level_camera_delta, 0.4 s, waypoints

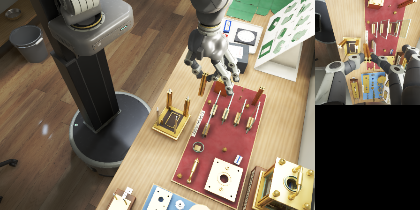R 149 610 530, 8 100 -4, 87 -9 -48, 10, tips 0 -18 175, 30 94 176, 0 15 178, -30 94 176. Base. Camera 885, -1 83 56, 100 1 0

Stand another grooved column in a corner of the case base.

R414494421501502501490t500522490i500500500m500466482r500500500 B500500500
